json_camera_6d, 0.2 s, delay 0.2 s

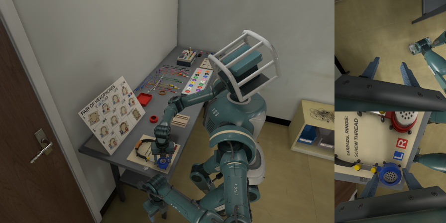R -22 258 1128, 1 78 62, 100 -5 5, 64. L -37 423 887, -1 78 62, 74 -41 53, 57. Base. Camera 950, 0 -78 -62
{"right": {"position": [-0.022, 0.258, 1.128], "rotation": [-0.066, -0.621, 0.781, 0.998, -0.049, 0.045], "gripper": 0.064}, "left": {"position": [-0.037, 0.423, 0.887], "rotation": [-0.674, -0.463, 0.576, 0.739, -0.415, 0.531], "gripper": 0.057}, "base": [0.000, 0.000, 0.000]}

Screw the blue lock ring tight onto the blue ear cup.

{"right": {"position": [-0.023, 0.257, 1.128], "rotation": [-0.534, -0.525, 0.663, 0.845, -0.341, 0.411], "gripper": 0.064}, "left": {"position": [-0.037, 0.423, 0.887], "rotation": [-0.674, -0.463, 0.576, 0.739, -0.415, 0.531], "gripper": 0.057}, "base": [0.000, 0.000, 0.000]}
